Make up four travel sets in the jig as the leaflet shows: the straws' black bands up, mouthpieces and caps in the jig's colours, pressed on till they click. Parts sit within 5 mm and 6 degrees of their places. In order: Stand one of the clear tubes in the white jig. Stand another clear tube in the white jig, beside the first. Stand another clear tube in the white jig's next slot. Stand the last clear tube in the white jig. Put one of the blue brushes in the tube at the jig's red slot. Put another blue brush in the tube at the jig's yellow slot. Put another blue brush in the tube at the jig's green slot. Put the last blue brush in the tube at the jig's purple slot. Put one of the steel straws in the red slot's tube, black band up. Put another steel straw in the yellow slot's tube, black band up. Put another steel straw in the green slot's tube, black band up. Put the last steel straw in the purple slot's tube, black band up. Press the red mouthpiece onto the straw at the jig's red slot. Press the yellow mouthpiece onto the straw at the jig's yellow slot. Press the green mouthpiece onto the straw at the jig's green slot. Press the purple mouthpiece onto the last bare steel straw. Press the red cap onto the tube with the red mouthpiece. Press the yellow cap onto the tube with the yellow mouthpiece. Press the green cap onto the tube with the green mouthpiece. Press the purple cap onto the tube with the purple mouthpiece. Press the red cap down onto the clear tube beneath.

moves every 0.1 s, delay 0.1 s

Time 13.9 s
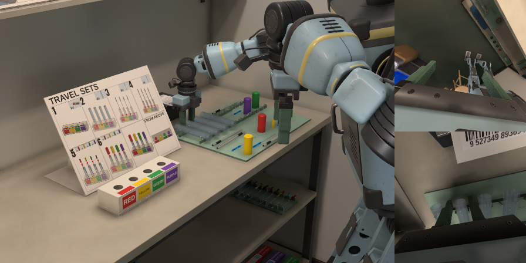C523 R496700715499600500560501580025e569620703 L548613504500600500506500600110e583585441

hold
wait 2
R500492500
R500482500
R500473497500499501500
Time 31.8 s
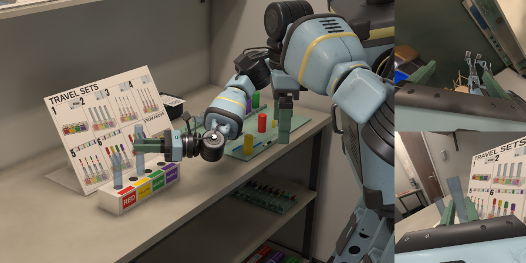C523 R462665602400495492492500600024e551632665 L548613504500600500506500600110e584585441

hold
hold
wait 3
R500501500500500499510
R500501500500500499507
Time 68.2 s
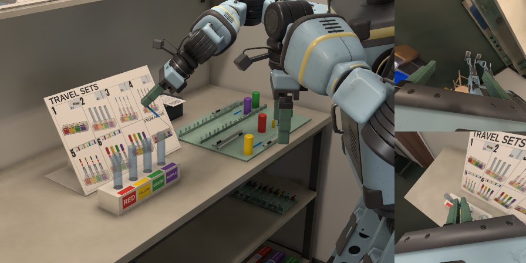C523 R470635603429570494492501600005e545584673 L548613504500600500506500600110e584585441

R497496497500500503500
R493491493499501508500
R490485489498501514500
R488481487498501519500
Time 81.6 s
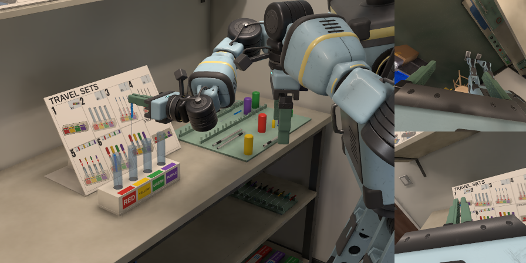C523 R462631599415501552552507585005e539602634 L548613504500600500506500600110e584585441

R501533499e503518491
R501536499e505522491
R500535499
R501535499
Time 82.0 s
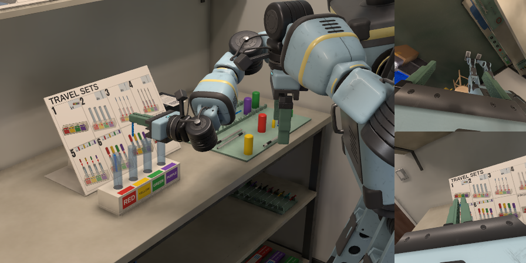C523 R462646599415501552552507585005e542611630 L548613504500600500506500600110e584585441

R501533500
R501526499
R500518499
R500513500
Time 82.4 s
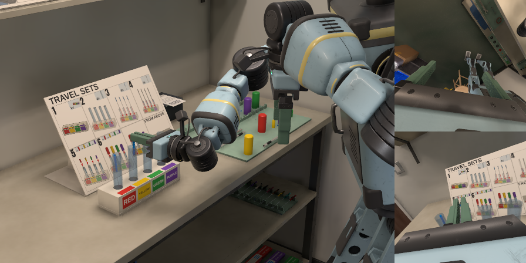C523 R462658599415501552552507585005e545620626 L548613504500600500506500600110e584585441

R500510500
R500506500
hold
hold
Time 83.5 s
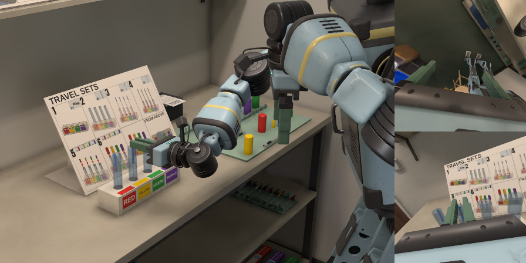C523 R462661598415501552552507585013e546622625 L548613504500600500506500600110e584585441

hold
hold
hold
R502490503e494489507
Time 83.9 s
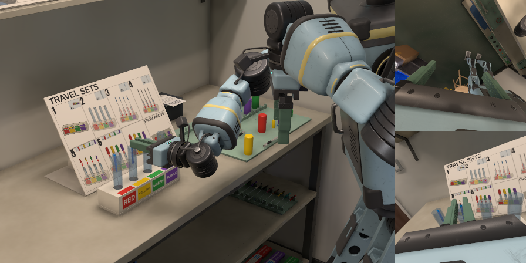C523 R462661598415501552552507585013e546622625 L548613504500600500506500600110e584585441

R504481508499500499500e490480517
R510480522498500497500e488476535
R517483535497500495500e489475549
R521489545496500493500e492476558
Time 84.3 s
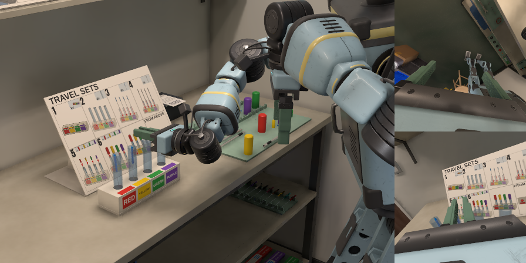C523 R467653607415506552552507585013e541612640 L548613504500600500506500600110e584584441

R525495552494500491515e499479564
R528501556493501489500e506482567
R528502557493501488500e513483566
R528507557492500486500e520485565
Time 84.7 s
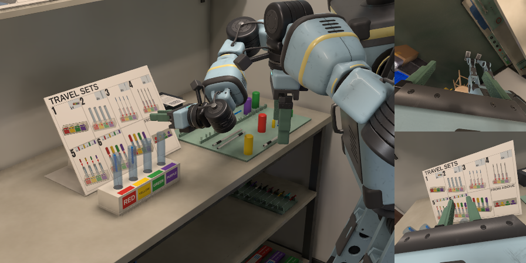C523 R479652631417525550553507584028e543603669 L548613504500600500506500600110e584585441

R528507557491500485500e527485564
R529509557489502485500e534487563
R530511556486503486500e540490560
R529509555483505488500e547492557
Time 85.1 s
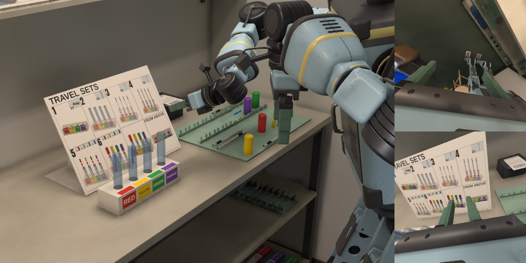C523 R491656656426551544556510582028e557597697 L548613504500600500506500600110e584585441

R529510555480509489500e553495552
R529510554477513491500e557496545
R530511554476516491500e558497538
R530511554476519491500e557498531
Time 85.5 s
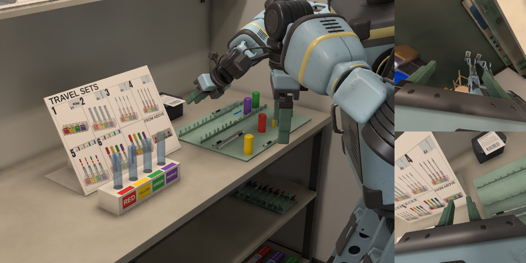C523 R505661680443574534572526564028e582595717 L548613504500600500506500600110e584585441

R529511553476521492500e553499523
R529510553477523491500e549500517
R529510552479524490500e540500511
R529510552480526490500
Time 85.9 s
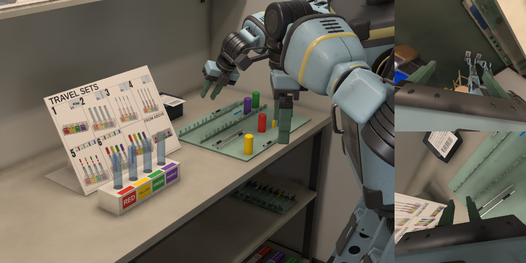C523 R517665703463591521592531525028e604595725 L548613504500600500506500600110e584585441

R529511552482527490500
R529512552484527489500
R529512553486527488500
R529512553489526488500
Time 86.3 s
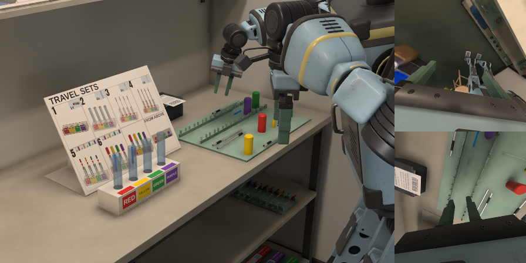C523 R530671727485599507596516478028e612596727 L548613504500600500506500600110e584585441

R529512553491524489500
R528514552492521489500
R527517550494519490500
R521517540496514492500
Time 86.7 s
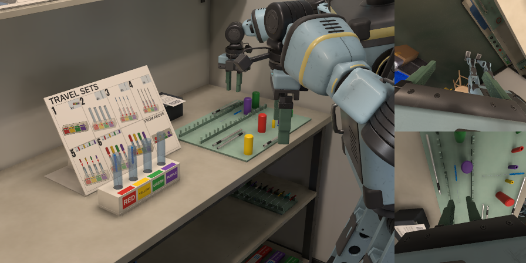C523 R542677750502600495585496447028e609597726 L548613504500600500506500600110e584585441

R514515527498509494500e481504497
R507511515500505497500e488500497
Re496500499
hold
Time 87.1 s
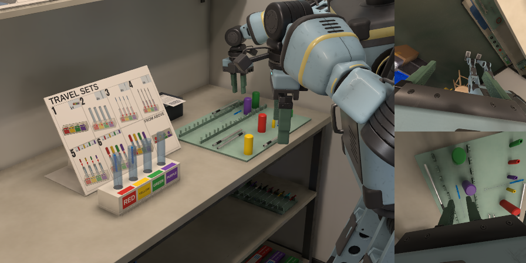C523 R546682758506600493579491439028e604598725 L548613504500600500506500600110e584584441

hold
hold
hold
R500500500500500500482
hold
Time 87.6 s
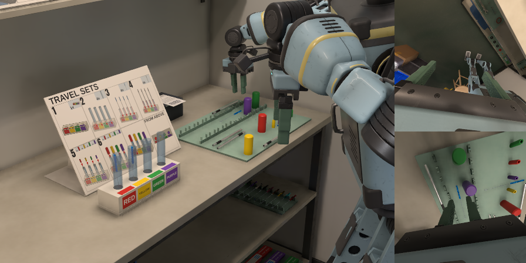C523 R546682758506600493579491439028e604599725 L548613504500600500506500600110e584584441

hold
hold
R501500501
R504501506499500499500
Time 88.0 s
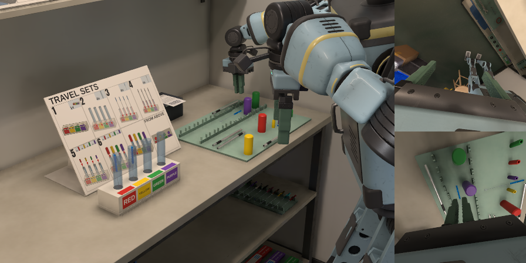C523 R546682758506600493579491440010e604599725 L548613504500600500506500600110e584584441

R508504511498500498500
R507509511499499498500
R505514508499499498500
R503518503
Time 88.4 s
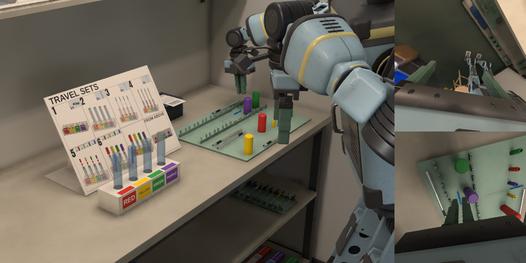C523 R549685762509599491579487440010e600601724 L548613504500600500506500600110e584584441

R501520501
R500521500
R500521500
R500519500
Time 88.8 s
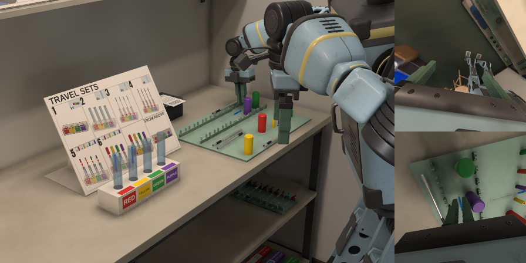C523 R549695762510599491579487440010e596606722 L548613504500600500506500600110e584584441

R500517500501500501500
R500512500502500502500
R500507500502500503500
R500505500503500504500
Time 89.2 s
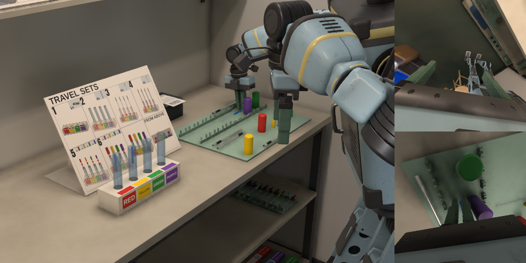C523 R549700762507600493580490440010e596608722 L548613504500600500506500600110e584584441

R500504500503500504500
R500503500
R500503500501500501500
hold
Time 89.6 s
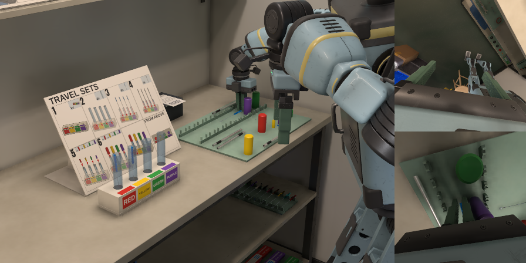C523 R549702762503600496580495440010e598607723 L548613504500600500506500600110e584584441

hold
R500501500500500500490
hold
hold
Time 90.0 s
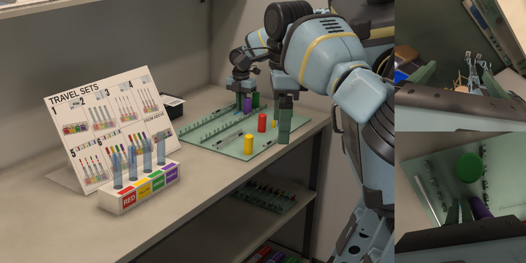C523 R549702762503600497580496440005e599607723 L548613504500600500506500600110e584584441

R501501500
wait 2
R500492501
R499482501
R498472502
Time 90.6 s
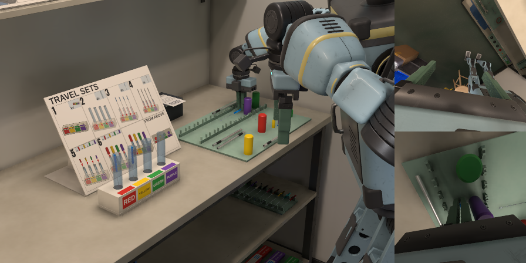C523 R549698763503600497580496440005e600605724 L548613504500600500506500600110e584584441

R497468500
R493467491499498501500
R488468480499495503500
R482473467500491505500
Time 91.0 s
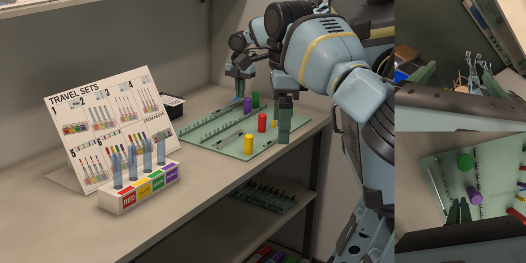C523 R546684759501600496582497443005e607599726 L548613504500600500506500600110e584584441

R476477455500486507500
R473480450500482509500
R473481449500480511500
R473482448501479512500
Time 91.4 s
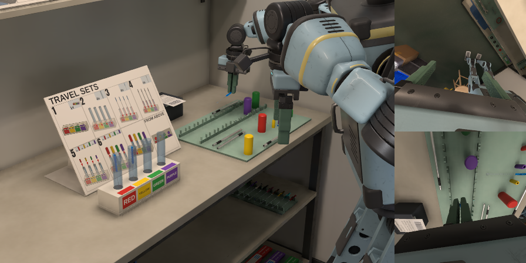C523 R535674737488599496594510466005e614597727 L548613504500600500506500600110e584584441

R473483448503478512500
R473483448504476513500
R473483448505474514500
R474484448507474514500e492496500
